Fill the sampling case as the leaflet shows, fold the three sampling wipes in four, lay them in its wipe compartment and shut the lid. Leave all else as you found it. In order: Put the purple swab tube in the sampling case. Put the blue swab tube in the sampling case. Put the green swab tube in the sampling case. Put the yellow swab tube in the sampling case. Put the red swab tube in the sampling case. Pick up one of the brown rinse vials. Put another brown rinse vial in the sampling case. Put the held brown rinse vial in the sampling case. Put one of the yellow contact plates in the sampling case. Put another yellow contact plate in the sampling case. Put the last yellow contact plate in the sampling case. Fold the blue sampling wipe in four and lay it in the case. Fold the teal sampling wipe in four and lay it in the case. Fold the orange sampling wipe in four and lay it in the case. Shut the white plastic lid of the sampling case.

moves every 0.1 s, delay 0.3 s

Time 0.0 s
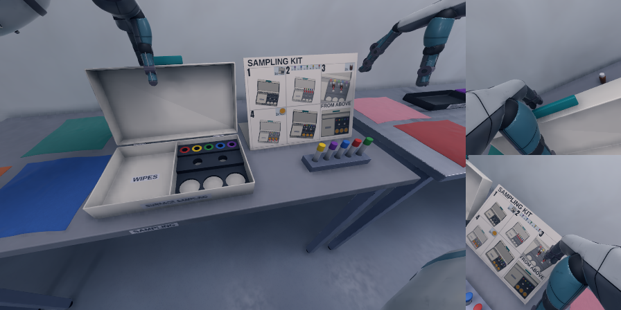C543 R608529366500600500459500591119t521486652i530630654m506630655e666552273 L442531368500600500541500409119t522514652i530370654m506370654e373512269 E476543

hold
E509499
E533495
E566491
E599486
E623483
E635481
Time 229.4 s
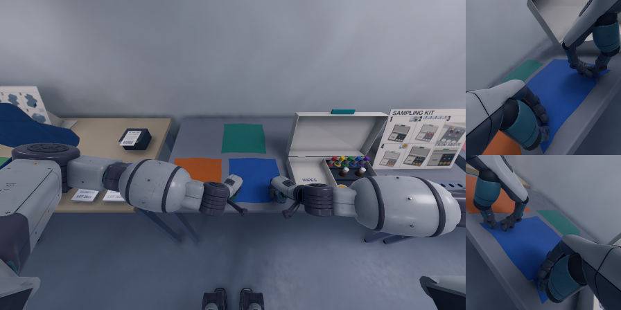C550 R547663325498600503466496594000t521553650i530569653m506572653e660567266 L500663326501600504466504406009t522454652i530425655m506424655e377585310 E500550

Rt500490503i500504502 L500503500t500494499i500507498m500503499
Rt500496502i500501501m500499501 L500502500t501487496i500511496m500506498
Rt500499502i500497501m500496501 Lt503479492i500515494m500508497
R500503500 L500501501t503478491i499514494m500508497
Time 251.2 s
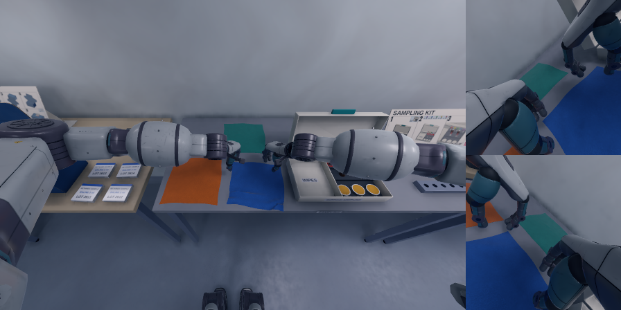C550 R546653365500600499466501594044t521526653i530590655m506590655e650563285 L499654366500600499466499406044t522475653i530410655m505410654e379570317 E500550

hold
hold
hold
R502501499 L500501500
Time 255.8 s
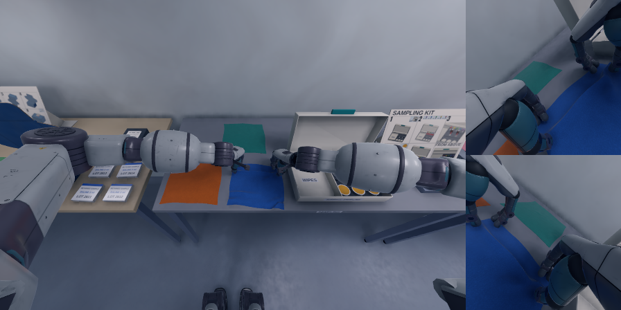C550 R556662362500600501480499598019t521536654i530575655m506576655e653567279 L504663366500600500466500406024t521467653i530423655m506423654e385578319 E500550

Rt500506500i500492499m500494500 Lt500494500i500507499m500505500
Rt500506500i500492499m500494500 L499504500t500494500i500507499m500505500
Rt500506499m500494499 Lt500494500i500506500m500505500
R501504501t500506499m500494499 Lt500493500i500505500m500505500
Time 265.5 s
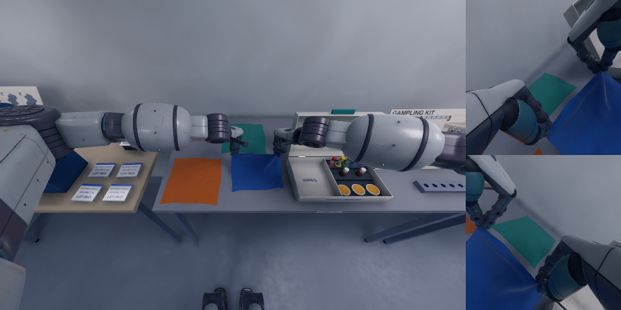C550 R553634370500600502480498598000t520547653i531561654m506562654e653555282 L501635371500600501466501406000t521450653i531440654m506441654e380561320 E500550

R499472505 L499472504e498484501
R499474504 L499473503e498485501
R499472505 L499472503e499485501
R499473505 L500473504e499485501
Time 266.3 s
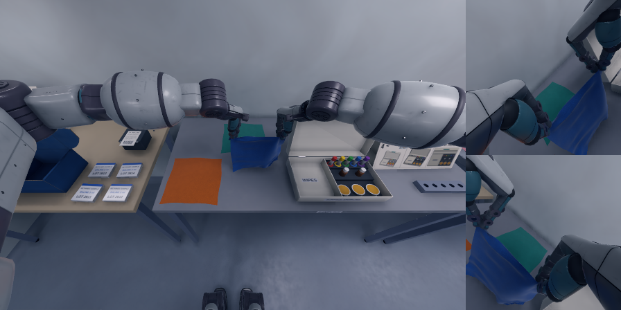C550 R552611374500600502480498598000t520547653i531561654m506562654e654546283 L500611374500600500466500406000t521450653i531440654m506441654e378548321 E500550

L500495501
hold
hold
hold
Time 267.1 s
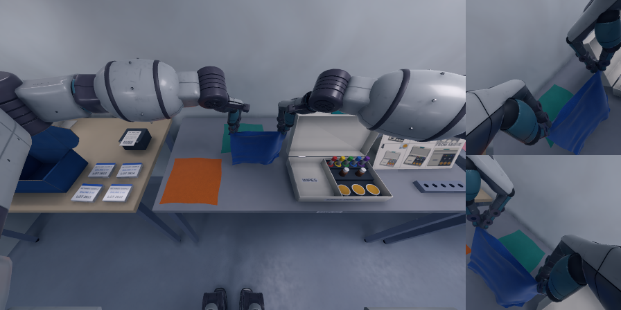C550 R552606375500600501480499598000t520547653i531561654m506562654e653545284 L500607375500600500466500406000t521450653i531440654m506441654e378546321 E500550

hold
hold
hold
hold
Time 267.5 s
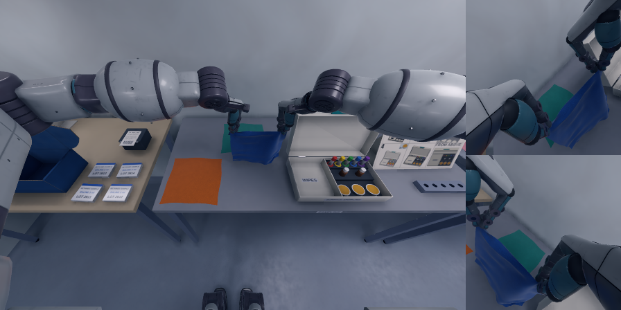C550 R552606375500600501480499598000t520547653i531561654m506562654e653545284 L500607375500600500466500406000t521450653i531440654m506441654e378546321 E500550

hold
hold
hold
hold
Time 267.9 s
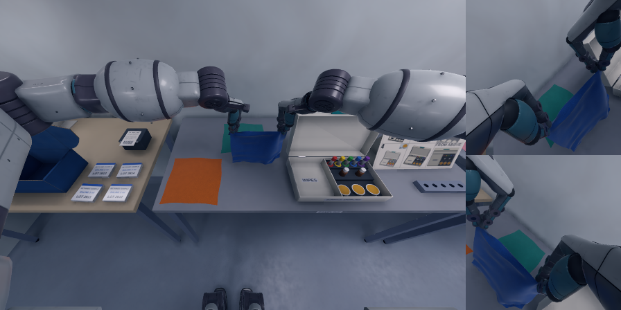C550 R552606375500600501480499598000t520547653i531561654m506562654e653545284 L500607375500600500466500406000t521450653i531440654m506441654e378546321 E500550

hold
hold
hold
hold
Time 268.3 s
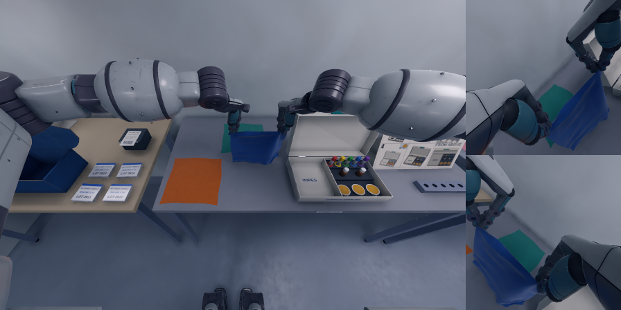C550 R552606375500600501480499598000t520547653i531561654m506562654e653545284 L500607375500600500466500406000t521450653i531440654m506441654e378546321 E500550

hold
hold
hold
hold
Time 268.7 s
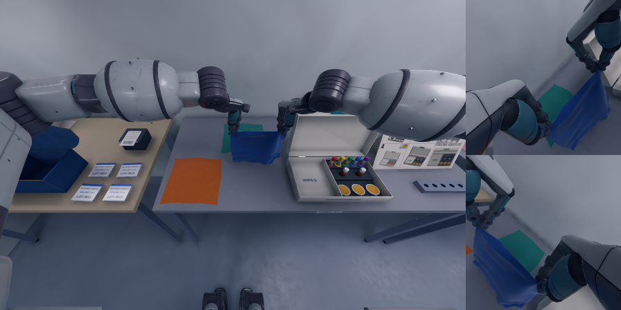C550 R552606375500600501480499598000t520547653i531561654m506562654e653545284 L500607375500600500466500406000t521450653i531440654m506441654e378546321 E500550

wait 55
R500501499 L500501499
R500503497 L499503497
R500507494 L499507494
R500509491 L499510491
R500512488 L500512488
R500513486 L500513486
R500514485 L500514485
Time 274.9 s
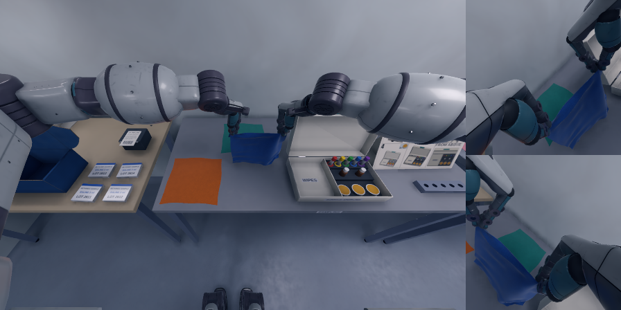C550 R552609372500600502480499598000t520547653i531561654m506562654e654546282 L500609372500600500466500406000t521450653i531440654m506441654e377548320 E500550

R500513485 L500513485
R500513484499500500500 L500513485e497506498
R500513485 L500514485500500500500e498505498
R500513485 L500513484
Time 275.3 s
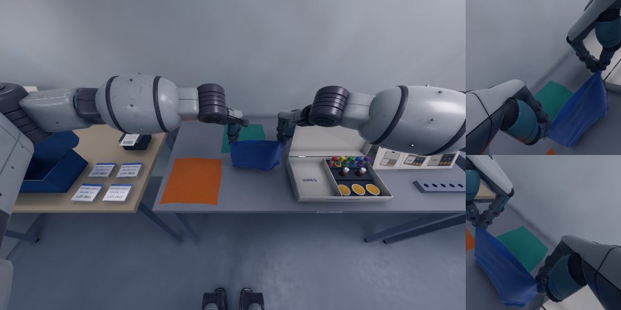C550 R552615366500600502480498598000t520547653i531561654m506562654e656548279 L500615366500600500466501406000t521450653i531440654m506441654e376552319 E500550

R500513484 L500513485
R501513484 L500513485
R501513484 L500514484
R500513485e503501494 L500513484
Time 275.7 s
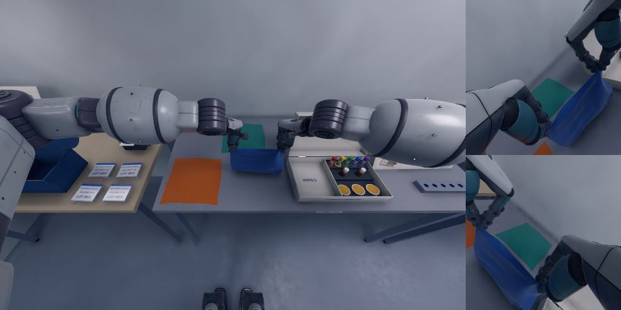C550 R552621359500600501480499598000t520547653i531561654m506562654e657550276 L500621359500600501466501406000t521450653i531440654m506441654e375555318 E500550

R500513485 L500513484
R500512485 L500513485
R500514484 L500514485e500508499
R500513484 L500513485e500507499
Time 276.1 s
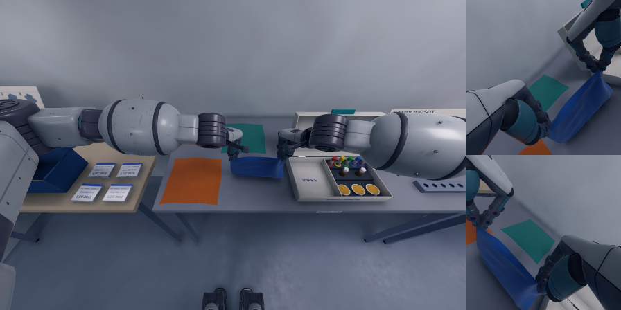C550 R552626353500600501480499598000t520547653i531561654m506562654e659552273 L500627353500600501466501406000t521450653i531440654m506441654e375559317 E500550

R501513485 L500513485e500508498
R500513485 L501513485e500509498
R500513484 L500513485e500510498
R500513484 L500514484e500511498
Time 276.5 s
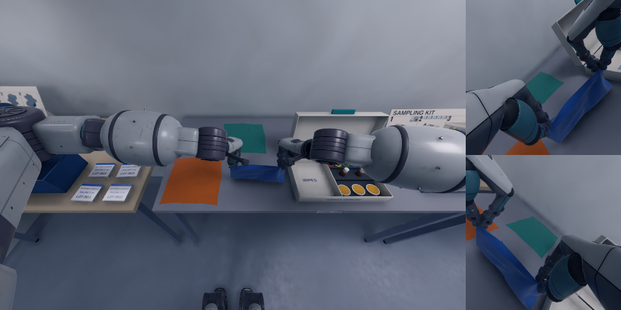C550 R552632346500600501480499598000t520547653i531561654m506562654e660554270 L500632346500600501466501406000t521450653i531440654m506441654e375563316 E500550

R500513485 L500513484e500511497
R500512485 L500512485e501510497
R500513484 L500513485e501510497
R500514484 L500514485e501511498
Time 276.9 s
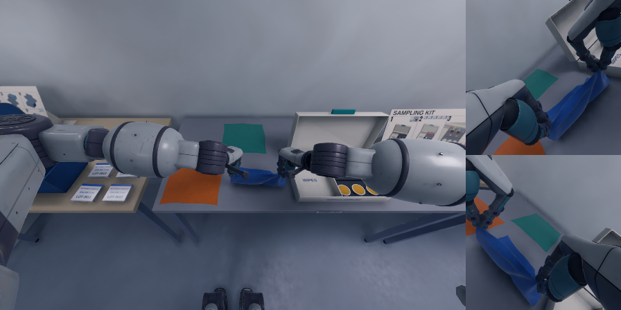C550 R552638339500600501480499598000t520547653i531561654m506562654e661556267 L500638339500600501466501406000t521450653i531440654m506441654e375567315 E500550

R500513485 L500513485e501511498
R500511487 L500512486e501510498
R501508489 L501509489
R501507492 L500507492
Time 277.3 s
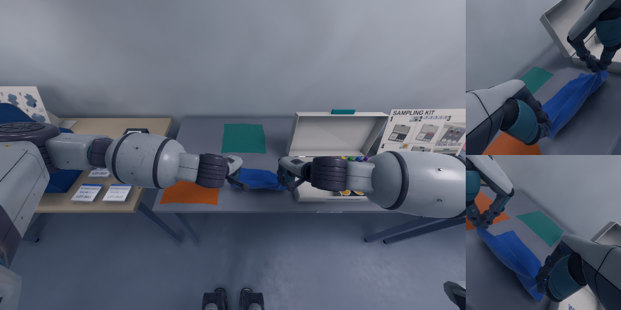C550 R552643332500600501480499598000t520547653i531561654m506562654e662559264 L500644332500600500466500406000t521450653i531440654m506441654e375572314 E500550

R500505495 L500505495
L500502498
hold
R500500500
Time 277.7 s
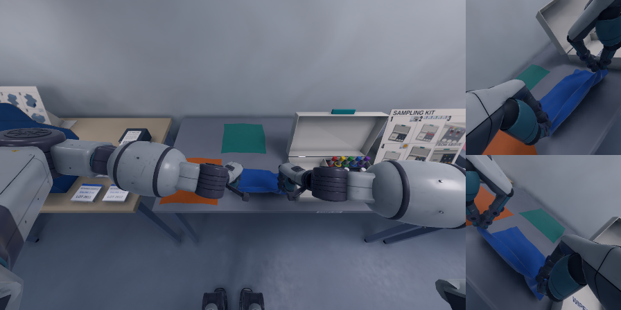C550 R552646328500600501480499598000t520547653i531561654m506562654e662560263 L500647329500600501466501406000t521450653i531440654m506441654e375575313 E500550

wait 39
R500500501 L500500501
R500500503 L501500504
R501500506 L502499508
R502500508 L502499511
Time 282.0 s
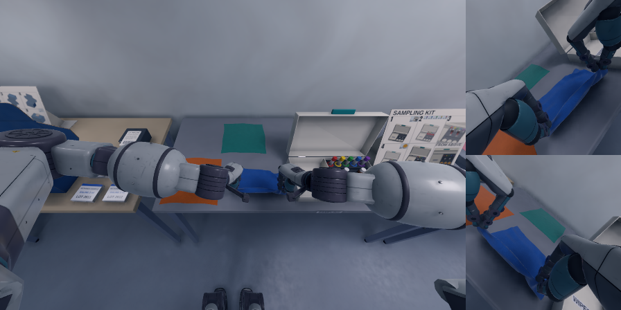C550 R552647328500600501480499598000t520547653i531561654m506562654e662560263 L500647329500600500466501406000t521450653i531440654m506441654e375575313 E500550

R502501511501500500500 L502499514
R502502513 L503500516e503495504
R502503514 L503502516501500500500e504495504
R502505514 L503503516
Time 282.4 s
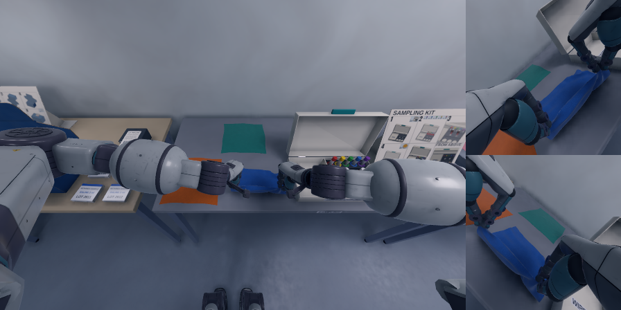C550 R553647332500600501480499598000t520547653i531561654m506562654e662560264 L501647333500600500466500406000t521450653i531440654m506441654e376574314 E500550

R502506514 L503505516
R501507514 L502506516
R502507513 L503506516
R502508513 L503507515
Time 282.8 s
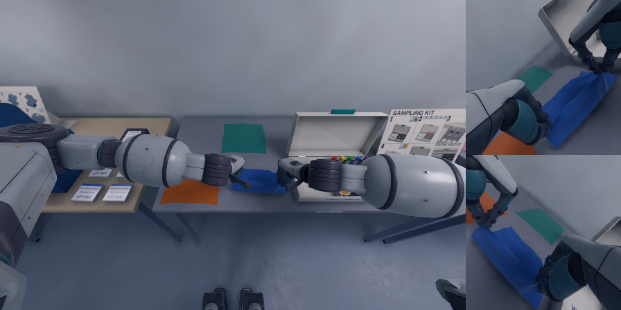C550 R554649338500600501479499598000t520547653i531561654m506562654e660561266 L502648340500600501466501406000t521450653i531440654m506441654e378573315 E500550

R501508512e497500508 L503508514e504500503
R501509512 L503509514
R502510511 L502510514
R502512510 L502512512
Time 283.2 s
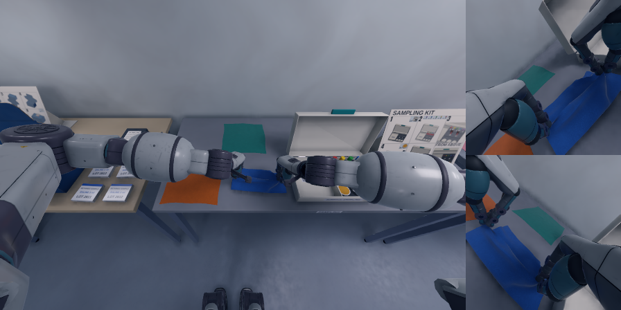C550 R554652344500600501480499598000t520547653i531561654m506562654e659562270 L503652347500600501465501406000t521450653i531440654m506441654e380574317 E500550

R501511509 L502513511
R501511508 L501513510
R500510506 L501512508
R501508505 L501510507
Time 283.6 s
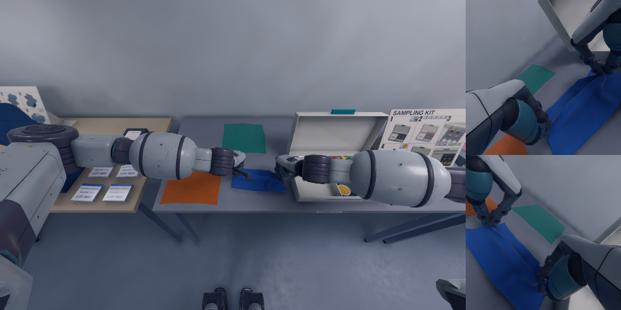C550 R555657348500600501480499598000t520547653i531561654m506562654e657563272 L504657353500600501466501406000t521450653i531440654m506441654e382576317 E500550

R501505503 L501507505e502500502
R500503502 L500504503
R500502501 L500502501
hold
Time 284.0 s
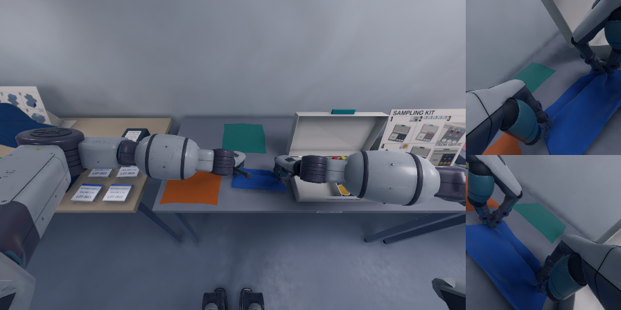C550 R555660350500600502480499598000t520547653i531561654m506562654e656565273 L505661356500600501466501406000t521450653i531440654m506441654e383577317 E500550

hold
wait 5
R500499500 L500499501
R500496501 L500496501
R500492502 L499492501
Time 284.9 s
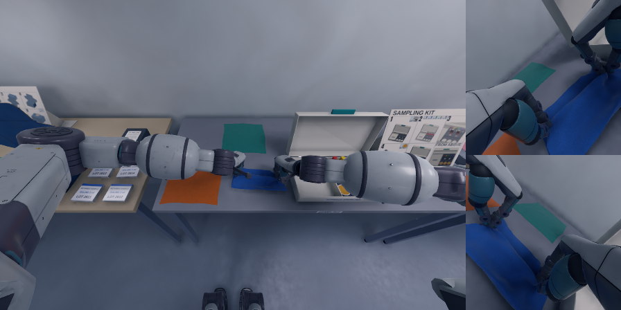C550 R555661351500600502480498598000t520547653i531561654m506562654e656565273 L505661356500600501466501406000t521450653i531440654m506441654e383577318 E500550

R500487503 L499488502
R500484505 L499484503
R499483507e500490504 L499483505499500500500
R499485512 L499485510
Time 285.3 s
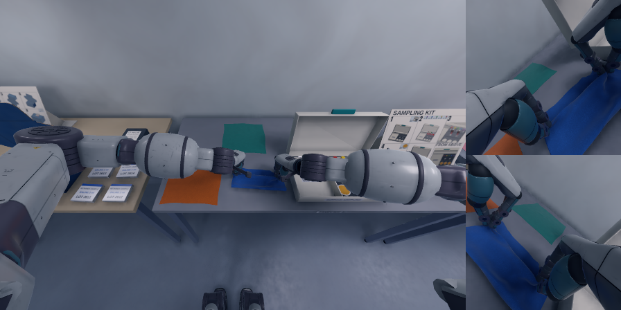C550 R555657351500600502480498598000t520547653i531561654m506562654e657564273 L504658356500600501466501406000t521450653i531440654m506441654e383576317 E500550

R498490516 L499489515e500488504
R499496519 L498494517e501490504
R499499521 L498498519
R499500520 L499500519
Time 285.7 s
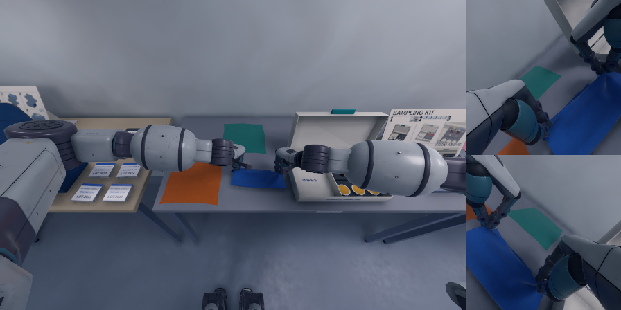C550 R555651356500600502480498598000t520547653i531561654m506562654e656561276 L504652360500600500466501406000t521450653i531440654m506441654e382571319 E500550

R499500520500500500500 L499500520
R498500520 L499500519
R499501520 L498501519e503496503
R499501520 L498501519e503495503
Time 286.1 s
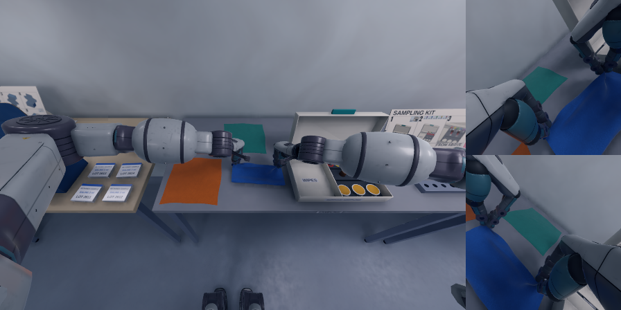C550 R554651365500600501480499598000t520547653i531561654m506562654e653561280 L504651369500600500466500406000t521450653i531440654m506441654e383569320 E500550

R499501520 L498500519
R499501518 L498501517
R499500515e494498509 L499501514
R499500510e496497507 L500500509
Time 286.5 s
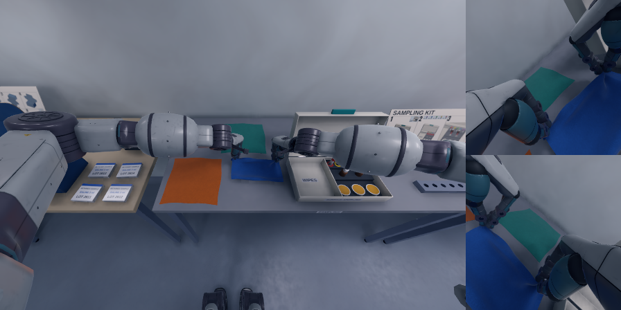C550 R554651374500600501479499598000t520547653i531561654m506562654e650561285 L503652377500600500466500406000t521450653i531440654m506441654e385568321 E500550

R500500506 L500499505
R500501502 L500500502
L500499501
hold
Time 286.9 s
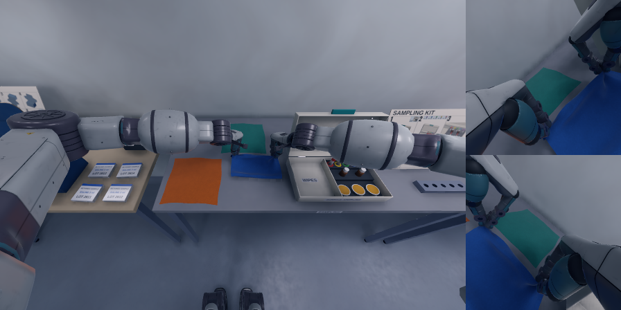C550 R554652379500600501479499598000t520547653i531561654m506562654e648561288 L503652381500600500466500406000t521450653i531440654m506441654e386568322 E500550

hold
hold
hold
R500501500 L500501499
R500502499 L500503499
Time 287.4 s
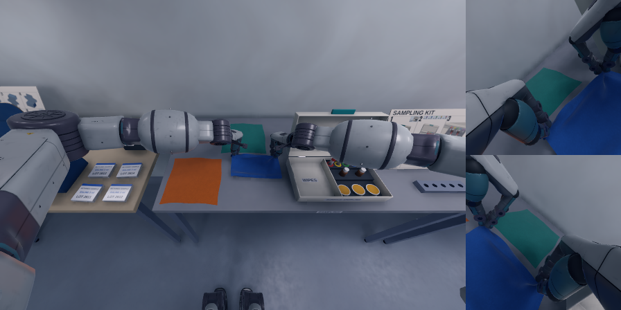C550 R554651379500600501479499598000t520547653i531561654m506562654e648561288 L503652382500600500466500406000t521450653i531440654m506441654e386568322 E500550

R500504498 L500505498
R500506497 L500506497500501500500
R500508496 L500508495
R500508495 L500509494
R500508493 L500509493
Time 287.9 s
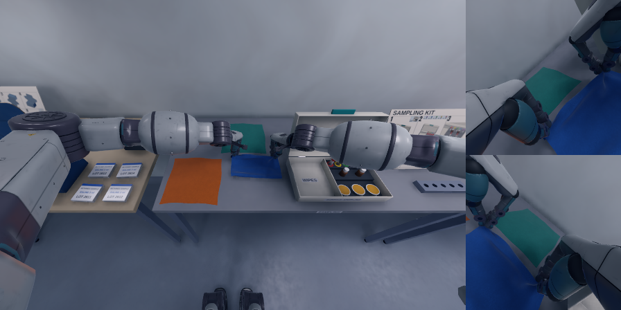C550 R554653378500600501479499598000t520547653i531561654m506562654e648562288 L503653381500600500465500406000t521450653i531440654m506441654e386569322 E500550

R500508492 L500507492e499503499
R501507491 L500507491e499502499
R501507491 L500507492
R500506492 L500507492
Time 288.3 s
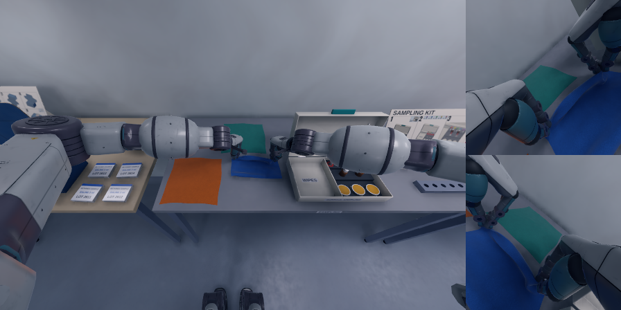C550 R554657375500600501480499598000t520547653i531561654m506562654e649564287 L503657378500600500465500406000t521450653i531440654m506441654e385571321 E500550

R500507492 L500508491
R500507493 L500507492
R500505494 L500505494
R500503496 L500503496
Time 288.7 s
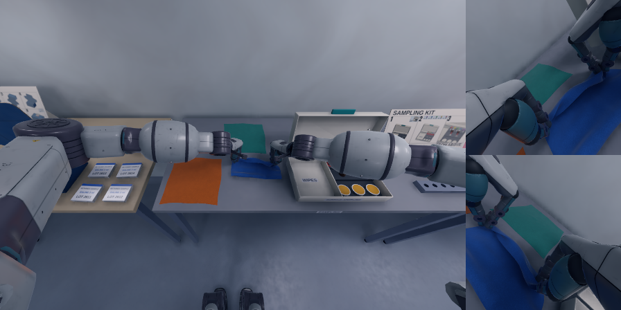C550 R554659372500600501480499598000t520547653i531561654m506562654e650565285 L503660374500600500465500406000t521450653i531440654m506441654e385573320 E500550

R500502497 L500502498
L500502499
hold
hold
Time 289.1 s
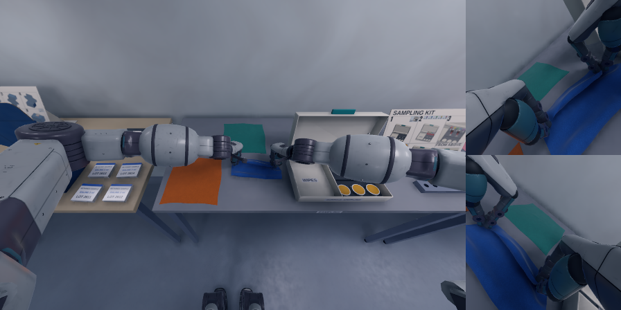C550 R554661370500600501480499598000t520547653i531561654m506562654e650566284 L503662372500600501465501406000t521450653i531440654m506441654e385575319 E500550

R500501500
hold
hold
hold
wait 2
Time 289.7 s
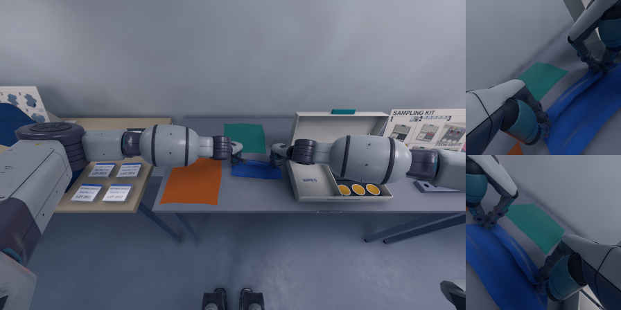C550 R554661370500600501480499598000t520547653i531561654m506562654e650566284 L503662372500600500465500406000t521450653i531440654m506441654e385575319 E500550

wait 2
R500501501t504529488i498481491m501492496 L500500501t504472488i497517492m500508496
R500501502t503519493i498491496m501500498 L500501502t502483493i498508496m500500498
R500501503t502500498i499511501m500512500 L500501503t501502498i499489501m500486500
R500501504t502488500i500513499m500514500 L500501503t501516501i500486500m499479502
R500500504t502486501i501520501m500518501 L500500503t501517501i499483500m500484502
R500500503t501486501i501516500m500512501 L500500503t500514502i499486500m500488501
R500500503t500495500i500508500m500506500 L500500504i499492500
